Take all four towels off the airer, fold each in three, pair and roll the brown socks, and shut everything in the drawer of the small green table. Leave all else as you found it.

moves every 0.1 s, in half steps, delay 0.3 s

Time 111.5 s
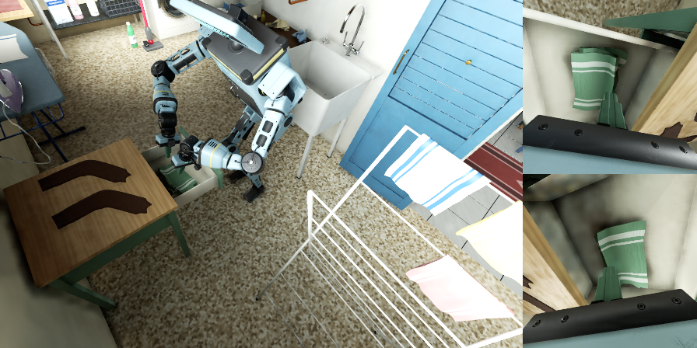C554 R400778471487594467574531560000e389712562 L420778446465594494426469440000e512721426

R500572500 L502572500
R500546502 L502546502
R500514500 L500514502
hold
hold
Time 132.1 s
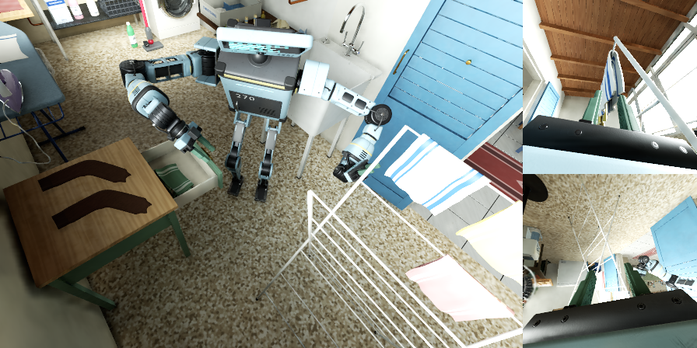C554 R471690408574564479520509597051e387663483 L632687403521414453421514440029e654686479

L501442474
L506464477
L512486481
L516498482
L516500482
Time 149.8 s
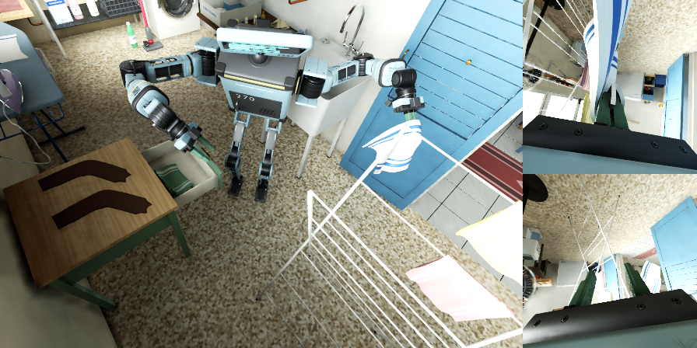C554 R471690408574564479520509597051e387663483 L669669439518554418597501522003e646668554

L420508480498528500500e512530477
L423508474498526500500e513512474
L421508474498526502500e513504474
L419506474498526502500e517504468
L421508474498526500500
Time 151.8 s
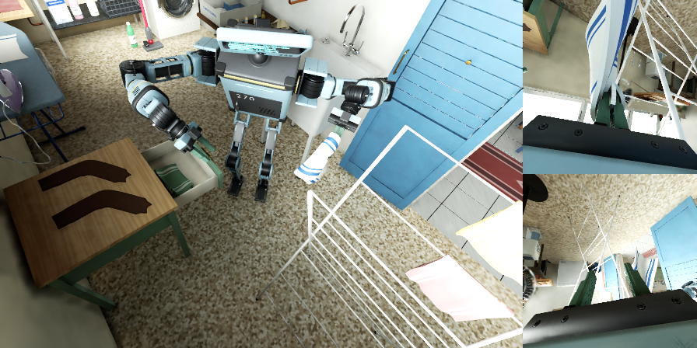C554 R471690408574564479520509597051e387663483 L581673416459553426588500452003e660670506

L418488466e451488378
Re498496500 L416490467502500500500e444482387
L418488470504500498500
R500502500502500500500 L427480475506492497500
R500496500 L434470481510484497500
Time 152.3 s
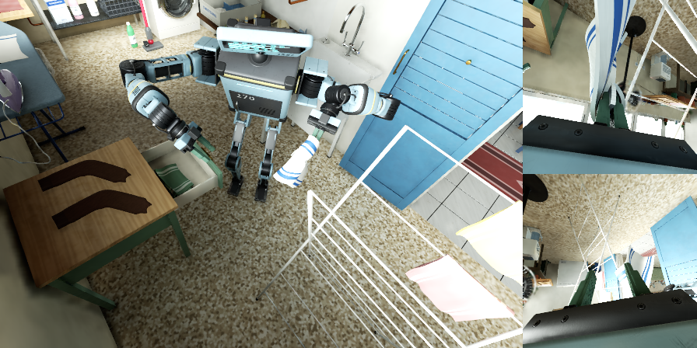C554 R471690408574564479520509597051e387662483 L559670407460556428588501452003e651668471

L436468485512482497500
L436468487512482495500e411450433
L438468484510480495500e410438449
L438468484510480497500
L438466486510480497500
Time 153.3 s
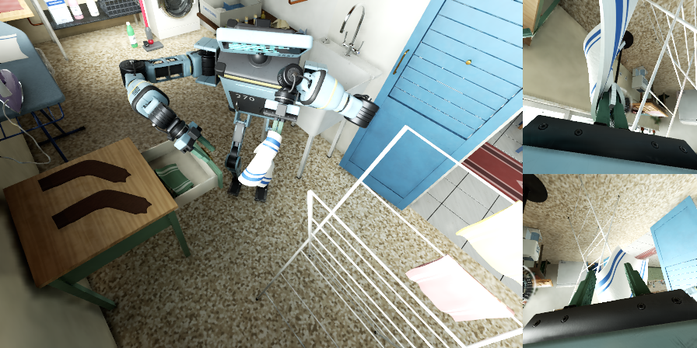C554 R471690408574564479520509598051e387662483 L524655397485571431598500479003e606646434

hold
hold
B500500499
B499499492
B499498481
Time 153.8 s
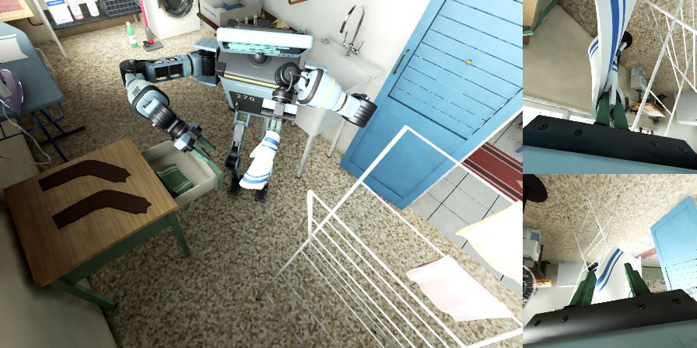C554 R471690408574564479520509598051e387662483 L524655397485571431598500479003e603645434

B498497468
B497496457
B496495447
B495494438
B495493431
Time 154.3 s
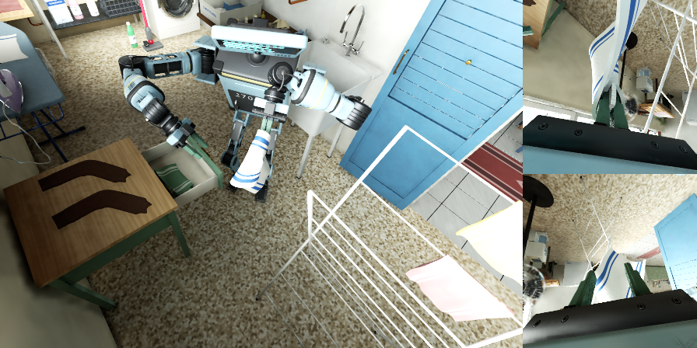C554 R461690412572564474527509596051e384662491 L513655398480571432596500473003e597645430

B495492426
B494492424
B494493424
B494493425
B495493429
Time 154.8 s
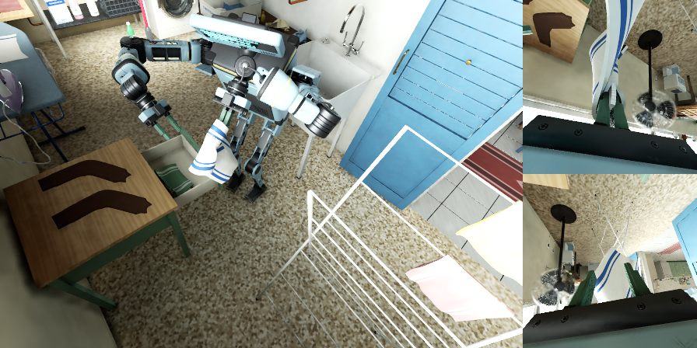C554 R429690434563564457550509586051e374662527 L476655407465571439587500450003e567645417

B495493436
B496494444
B497496453
B498497464
B498498477
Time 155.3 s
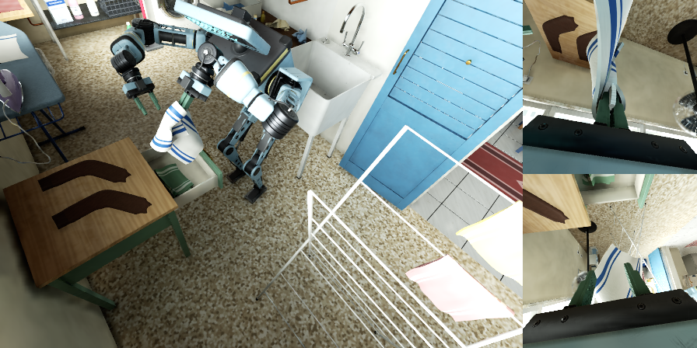C554 R402690465550564442571509570051e373662570 L440655426450571450571500429003e530645413

B499499490
hold
hold
hold
hold
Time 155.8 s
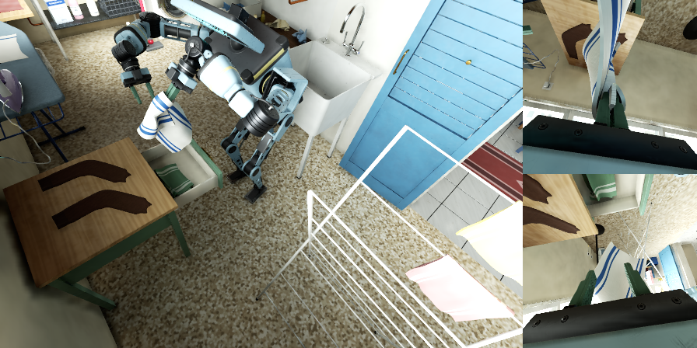C554 R395690478544564437577509563051e377662588 L429655436445571455563500423003e514645414

hold
hold
hold
hold
hold
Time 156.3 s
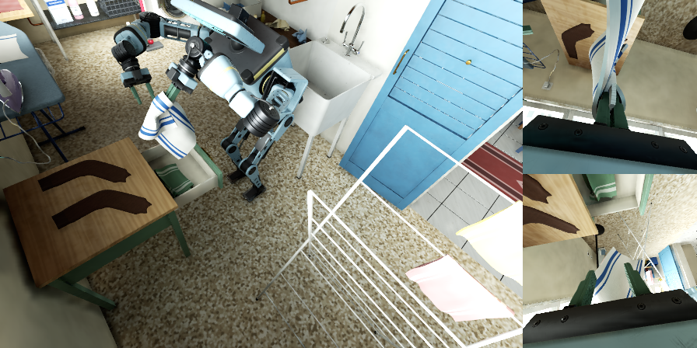C554 R395690477544564437577509563051e377662588 L429655435445571455563500423003e514645414

hold
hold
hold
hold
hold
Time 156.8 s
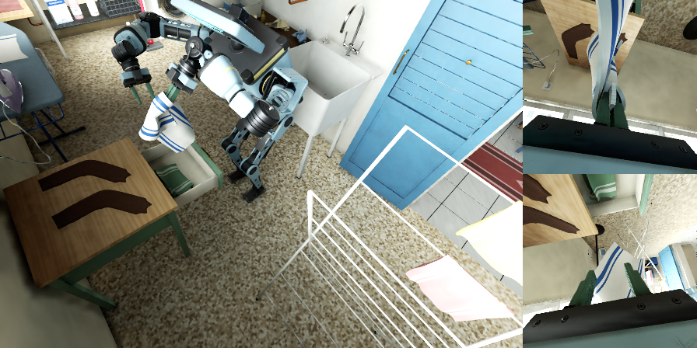C554 R395690477544564437577509563051e377662588 L429655435445571455563500423003e514645414

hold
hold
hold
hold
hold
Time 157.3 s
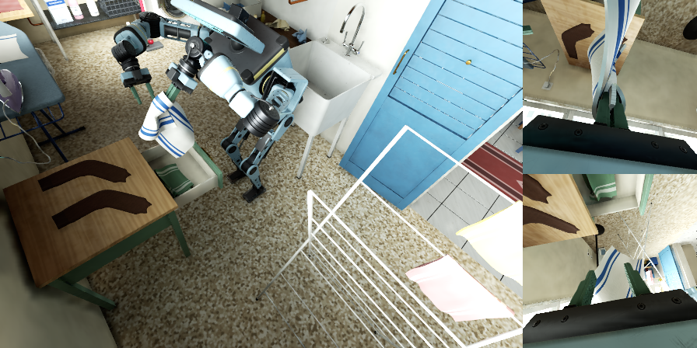C554 R395690477544564437577509563051e377662588 L429655435445571455563500423003e514645414

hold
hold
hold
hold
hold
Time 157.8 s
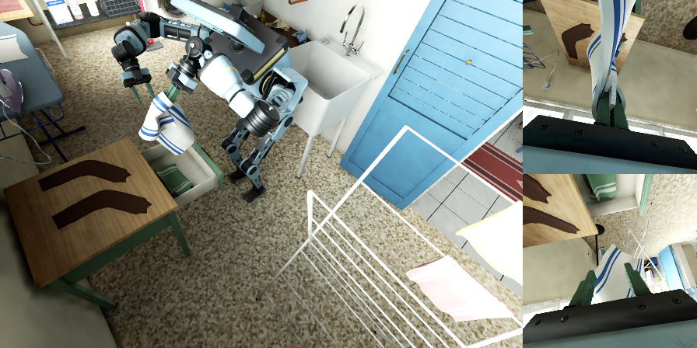C554 R395690477544564437577509563051e377662588 L429655435445571455563500423003e514645414

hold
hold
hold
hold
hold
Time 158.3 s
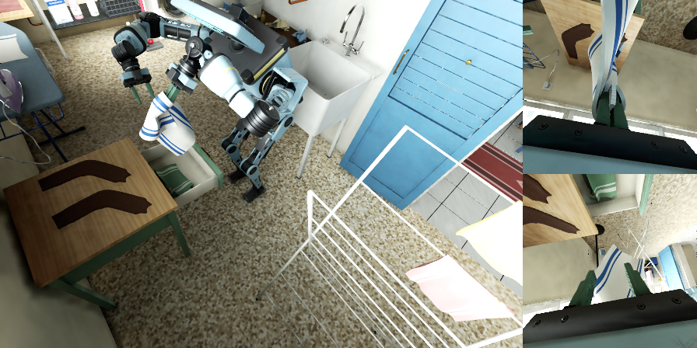C554 R395690477544564437577509563051e377662588 L429655435445571455563500423003e514645414

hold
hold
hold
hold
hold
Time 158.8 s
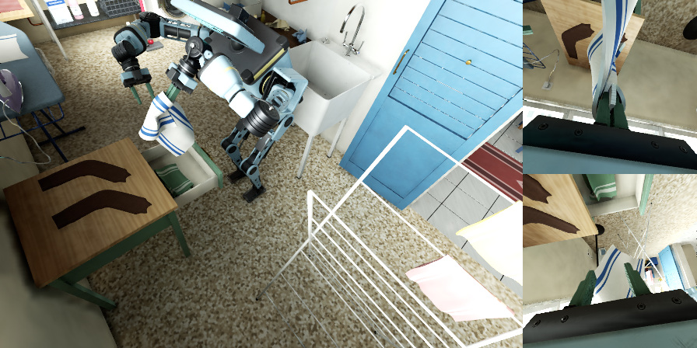C554 R395690477544564437577509563051e377662588 L429655435445571455563500423003e514645414

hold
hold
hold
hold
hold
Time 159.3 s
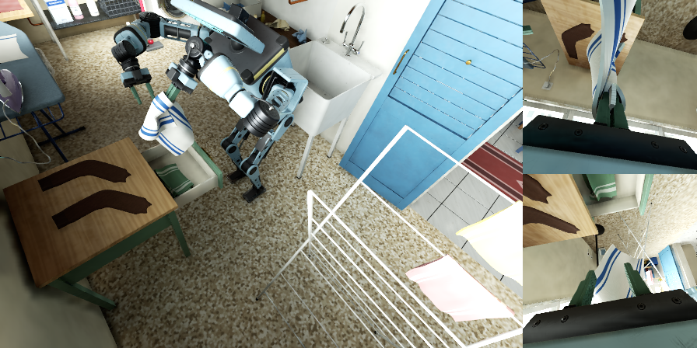C554 R395690477544564437577509563051e377662588 L429655435445571455563500423003e514645414

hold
L496504504498516496500
L493510507495532492500
L493512507495538492500
L493512509497538492500
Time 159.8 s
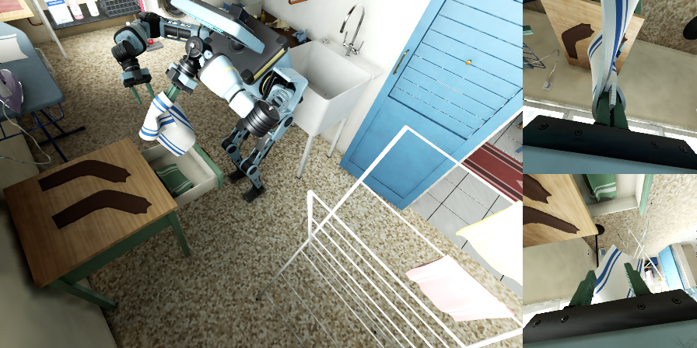C554 R395690477544564437577509563051e377662588 L429655436445571456562500422003e514645414

L493510511497538492500
L493512511495538490500
L493510509495536490500
L493512509495536492500
L493512509495538492500
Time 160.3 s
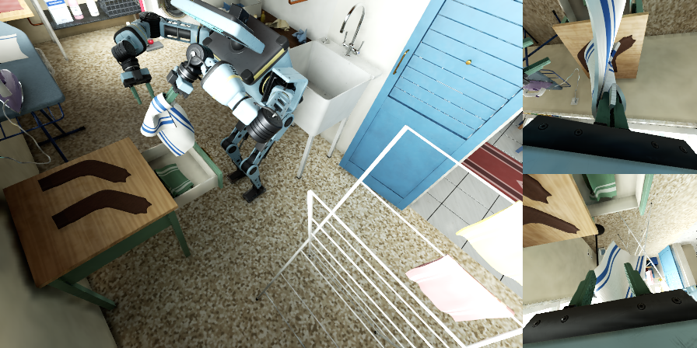C554 R395690477544564437577509563051e377662588 L427658438438574473532492406003e517650411

L495512509495538492500e506506497
L495510509495536490500e502506498
L495510511495536490500e496510498
L495512511495538490500
L495512509495538492500
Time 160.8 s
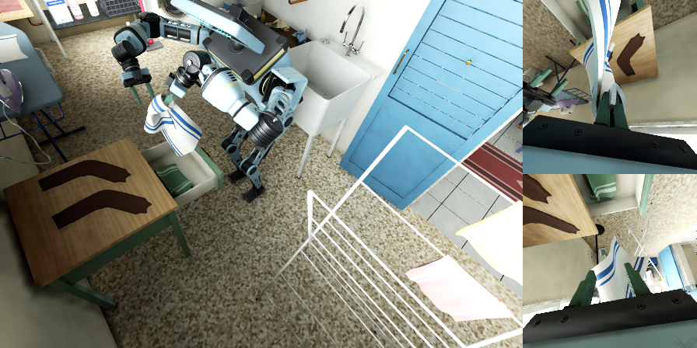C554 R395690477544564437577509563051e377662588 L425662440438578491497486401003e518654410

L497512508497538492500
L497512508497538490500
L497512508495536490500
L497512508495536492500
L497512508495538492500
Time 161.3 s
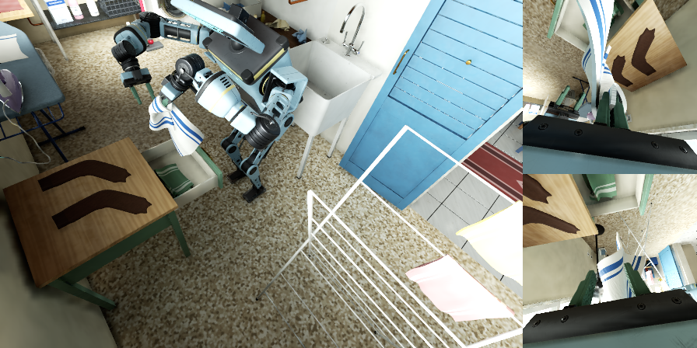C554 R395690477544564437577509563051e377662588 L424665443445583508462484409003e516657410

L497512508495538490500
L499514508495536490500
L499512506495534492500e481500506
L498506504497522494500e486498505
hold
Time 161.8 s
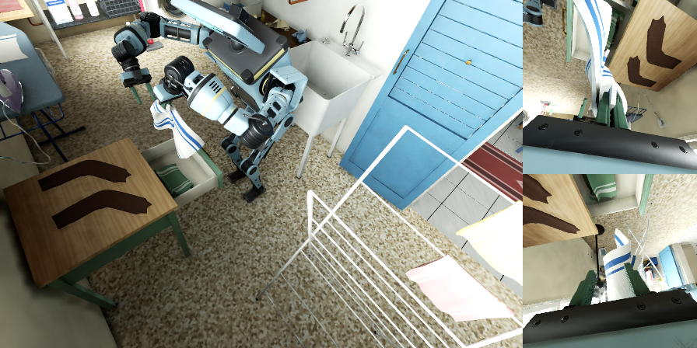C554 R395690477544564437577509563051e377662588 L423668445458588521432485428003e510659411

hold
hold
hold
hold
hold
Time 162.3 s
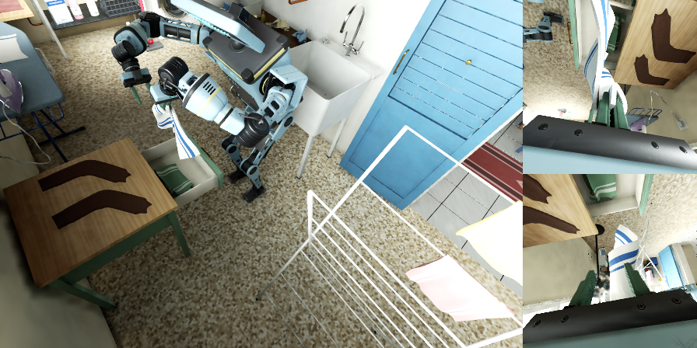C554 R395690477544564437577509563051e377662588 L423669446464590525423487437003e507659413

hold
hold
hold
hold
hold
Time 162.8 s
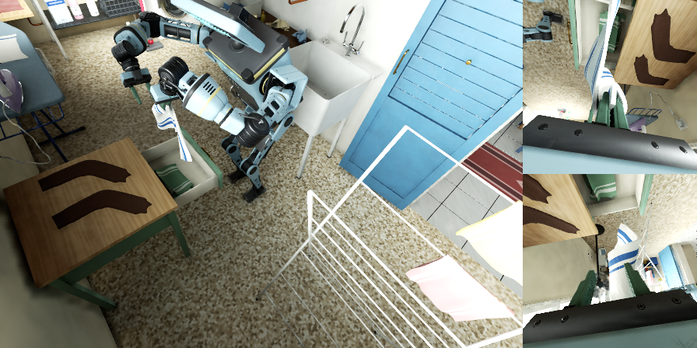C554 R395690477544564437577509563051e377662588 L423669446464590525423486437003e507659413

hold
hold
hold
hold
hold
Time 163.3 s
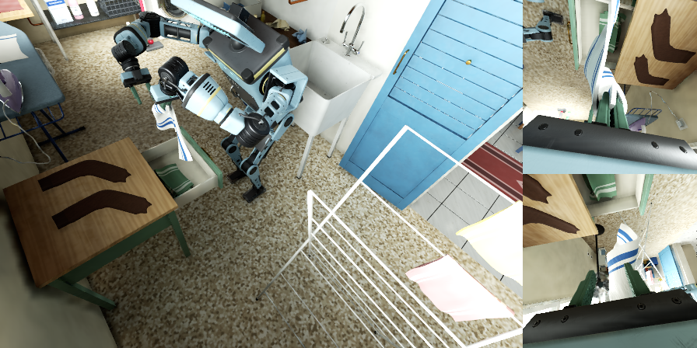C554 R395690477544564437577509563051e377662588 L423669446464590525423486437003e507659412

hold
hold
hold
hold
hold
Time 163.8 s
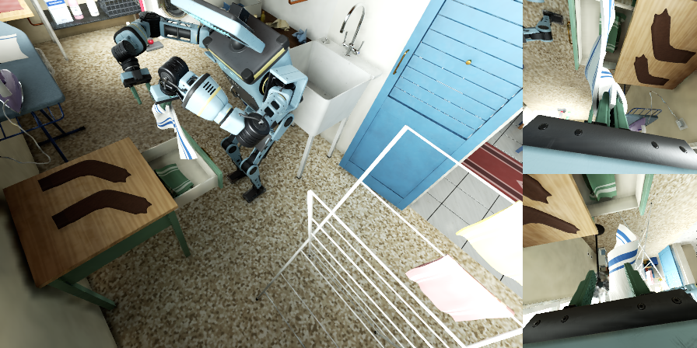C554 R395690477544564437577509563051e377662588 L423669446464590525423486437003e507659412

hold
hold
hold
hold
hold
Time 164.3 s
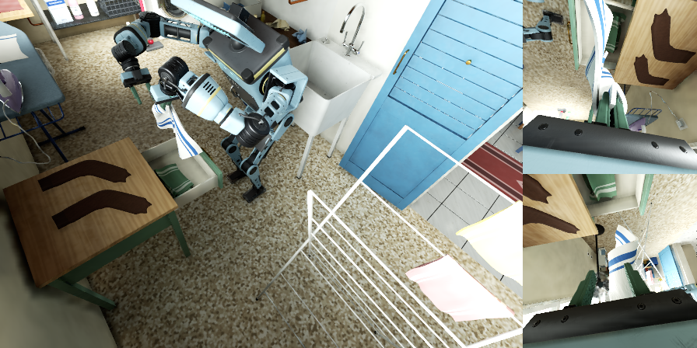C554 R395690477544564437577509563051e377662588 L423669446464590525423486437003e507659412

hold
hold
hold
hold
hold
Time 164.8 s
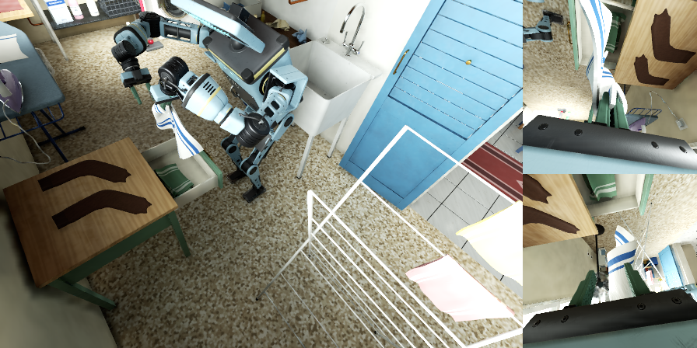C554 R395690477544564437577509563051e377662588 L423669446464590525423486437003e507659412

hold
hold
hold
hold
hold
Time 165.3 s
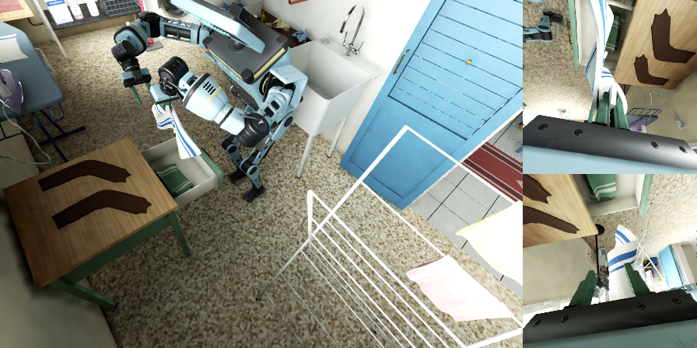C554 R395690477544564437577509563051e377662588 L423669446464590525423486437003e507659413

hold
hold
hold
L505506491488512497500
L510510483475520493500
L512510481473524491500
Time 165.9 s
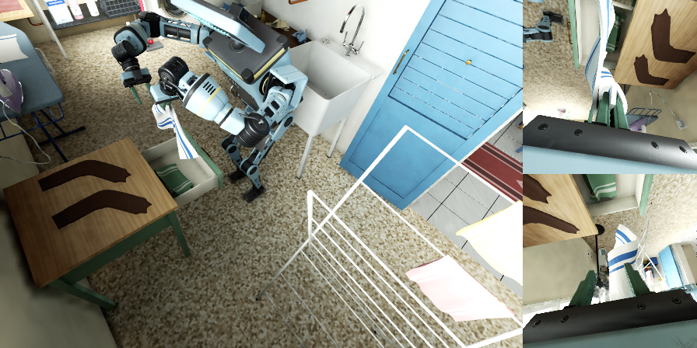C554 R395690477544564437577509563051e377662588 L423669446464590525423486437003e507659413

L512508479473524491500
L512510479471524491500
L512510479471524491500
L512508481471524491500
L512508479473522491500e505472506
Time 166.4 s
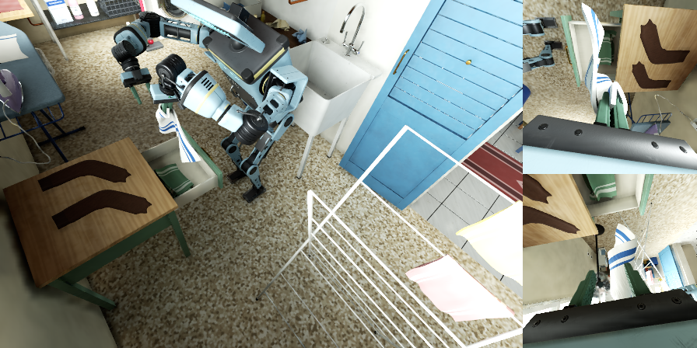C554 R395690477544564437577509563051e377662588 L426671442472595513413481454003e506656414

L510508479473522493500e513464505
L512508479471524493500e509470505
L510506479471524491500e511472505
L510508479473524491500e509474505
L510506479473524491500e510480503
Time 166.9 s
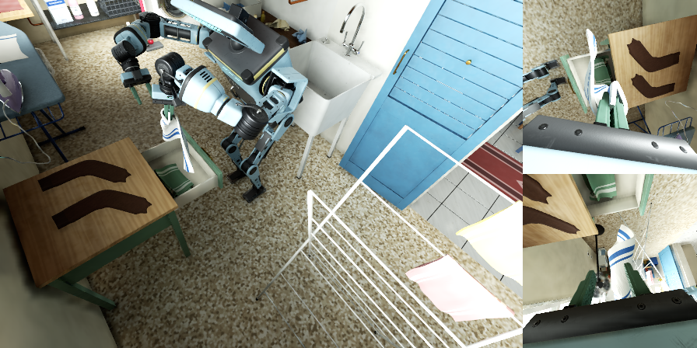C554 R395690477544564437577508563051e377663588 L429674436481598492404480479003e506650415

L510508479473524491500
L510506479471524491500
L508506479473522493500e508488501
L505502487483512496500e508484503
hold
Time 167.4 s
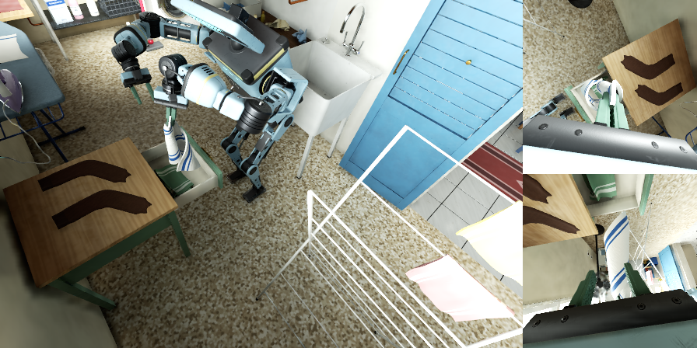C554 R395690477544564437577509563051e377662588 L431676430485594471401485505003e508645416

hold
hold
L500500500500502500500
hold
hold
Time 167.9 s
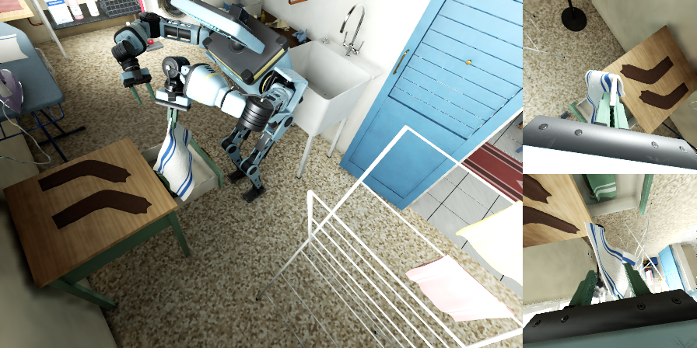C554 R395690477544564437577509563051e377662588 L432677427484590460402490516003e509642417

hold
hold
hold
hold
hold
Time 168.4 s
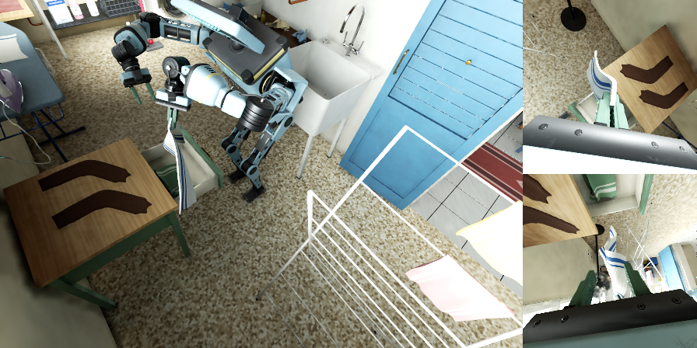C554 R395690477544564437577509563051e377662588 L432677427484590460402490517003e509643416

hold
hold
hold
hold
hold
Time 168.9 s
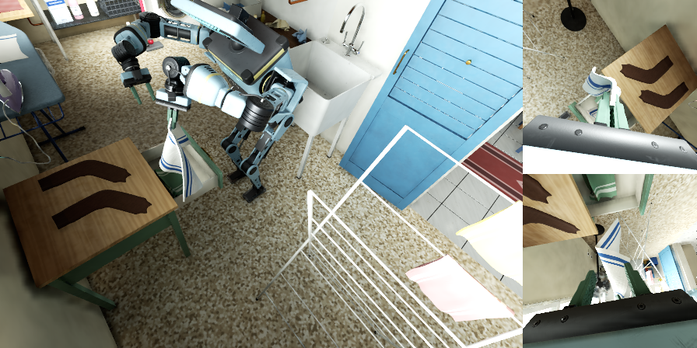C554 R395690477544564437577509563051e377662588 L432677427484590460402490517003e509643416

L498500504502488504500
L495500511507476509500
L493498513507472511500
L495498513507472511500
L495498511509470511500
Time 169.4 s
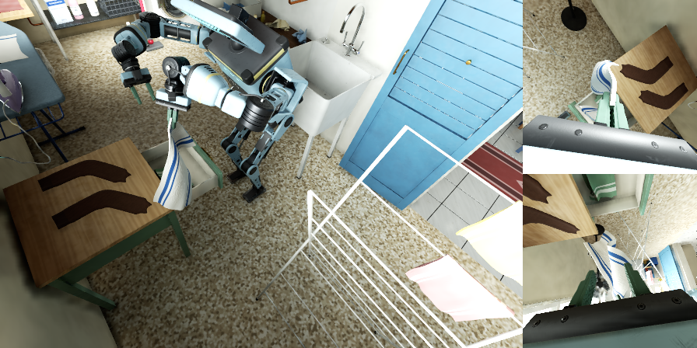C554 R395690477544564437577509563051e377662588 L432677427484591460402489513003e509643417

L495498511509470511500
L495498511507470511500
L493498513507472511500
L493498513507472511500e494494505
L495496511507470511500e495490507
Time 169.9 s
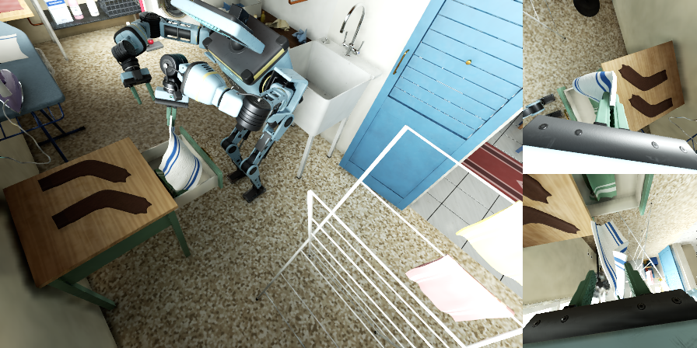C554 R395690477544564437577509563051e377662588 L431676431485592464403479486003e507643417

L495496511507470511500
L495498511509472511500
L493498513509472511500
L493498513509470511500
L493498511507470511500
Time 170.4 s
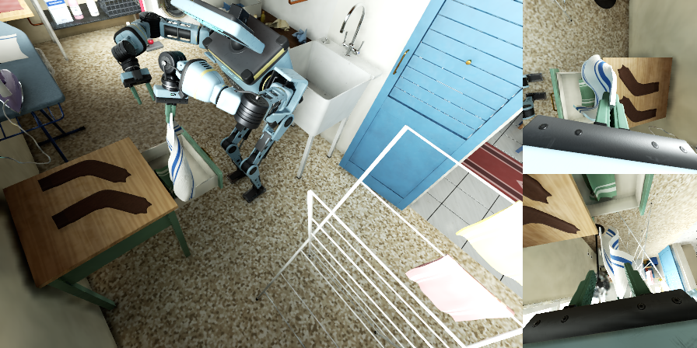C554 R395690477544564437577509563051e377662588 L429676434485593466414471459003e505642419

L495498511507472511500
L495498511507472511500
L495498511507472511500
L493498511507470511500
L493498511507472511500
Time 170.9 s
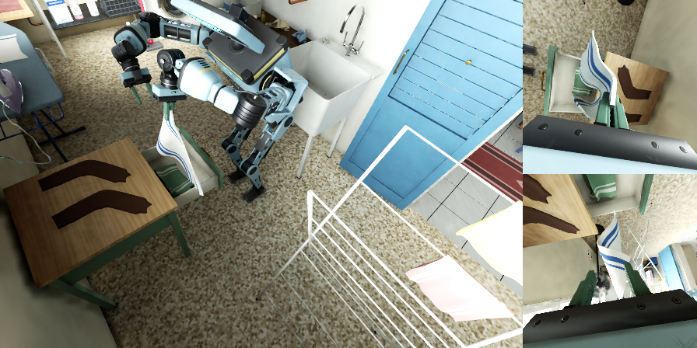C554 R395690477544564437577509563051e377662588 L428675437484594469431467436003e503642419

L497498506505484508500
L500498502502494502500
hold
hold
hold
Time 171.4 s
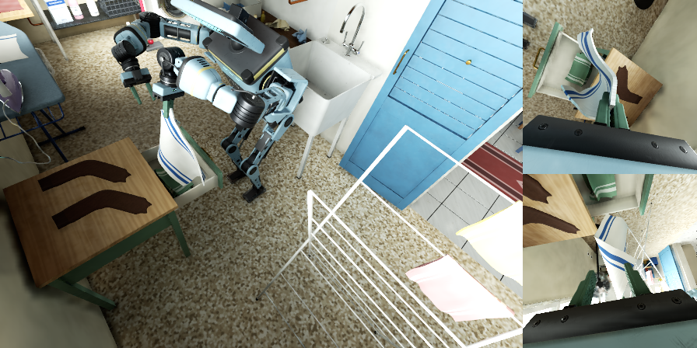C554 R395690477544564437577509563051e377662588 L426675440482594471451465420003e502642420

hold
hold
hold
hold
hold
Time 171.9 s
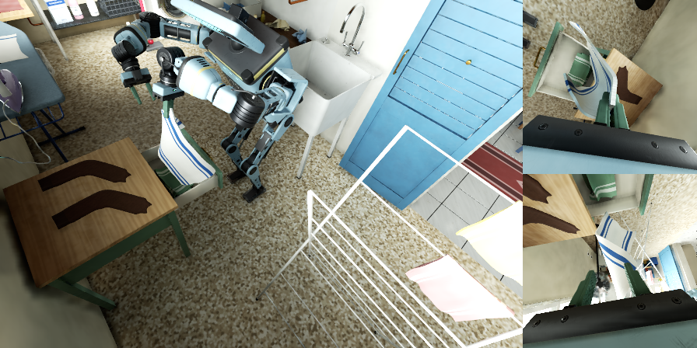C554 R395690477544564437577509563051e377662588 L426675439482594471452466419003e502642420

hold
hold
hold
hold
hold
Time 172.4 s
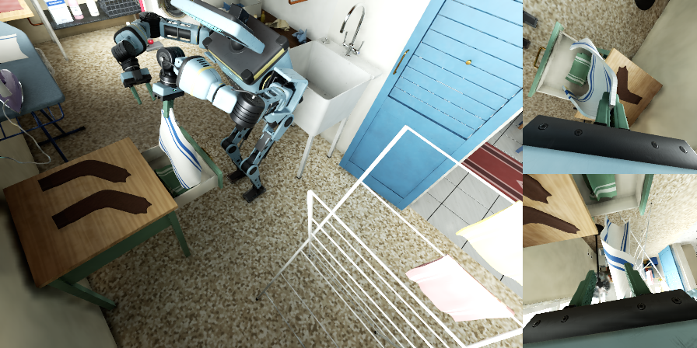C554 R395690477544564437577509563051e377662588 L426675439482594471452466419003e502642420

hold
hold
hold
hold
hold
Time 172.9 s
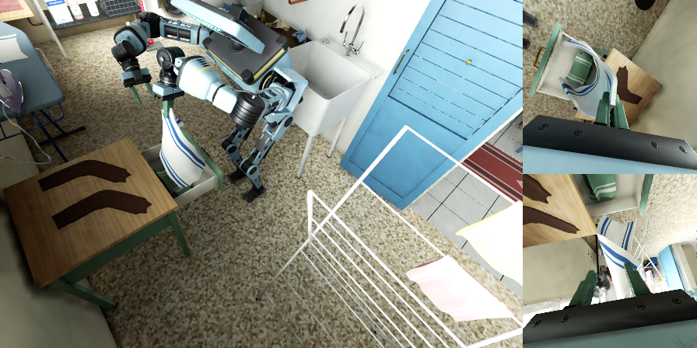C554 R395690477544564437577509563051e377662588 L426675439482594471452466419003e502642420

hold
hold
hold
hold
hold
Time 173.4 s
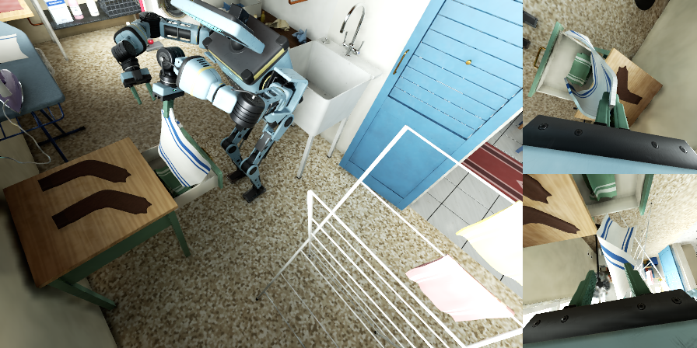C554 R395690477544564437577509563051e377662588 L426675439482594471452466419003e502642420

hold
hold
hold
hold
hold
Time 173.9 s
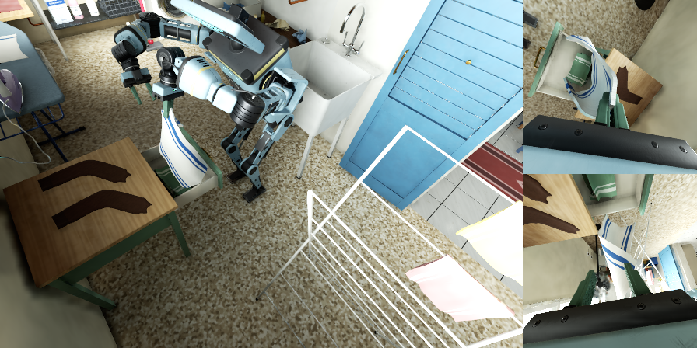C554 R395690477544564437577509563051e377662588 L426675439482594471452466419003e502642420

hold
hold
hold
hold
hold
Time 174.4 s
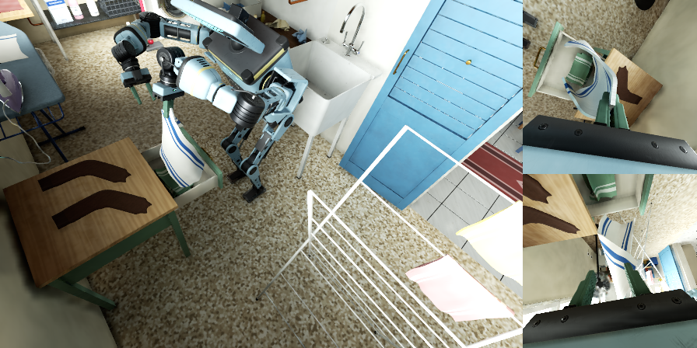C554 R395690477544564437577509563051e377662588 L426675439482594471452466419003e502642420

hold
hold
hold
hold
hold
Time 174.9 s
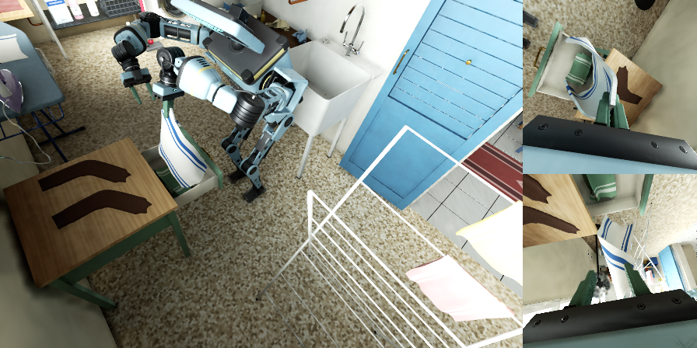C554 R395690477544564437577509563051e377662588 L426675439482594471452466419003e502642420

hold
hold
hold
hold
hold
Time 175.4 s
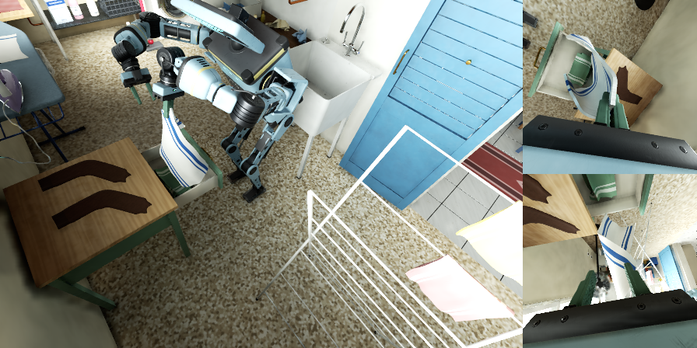C554 R395690477544564437577509563051e377662588 L426675439482594471452466419003e502642420

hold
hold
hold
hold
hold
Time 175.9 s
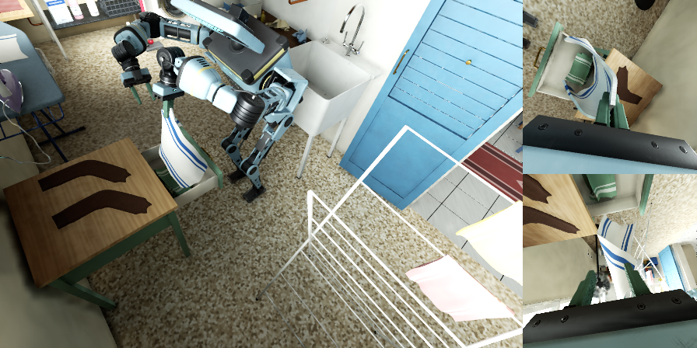C554 R395690477544564437577509563051e377662588 L426675439482594471452466419003e502642420

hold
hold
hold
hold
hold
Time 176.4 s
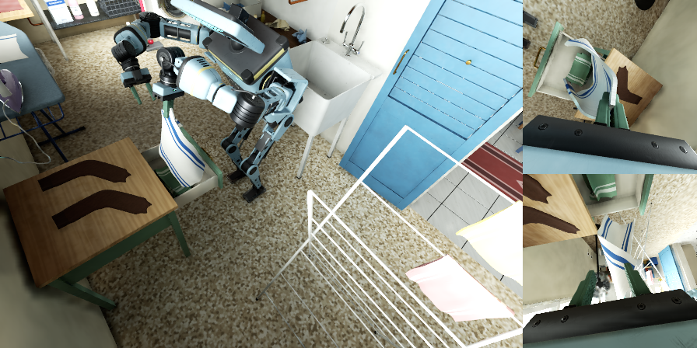C554 R395690477544564437577509563051e377662588 L426675439482594471452466419003e502642420

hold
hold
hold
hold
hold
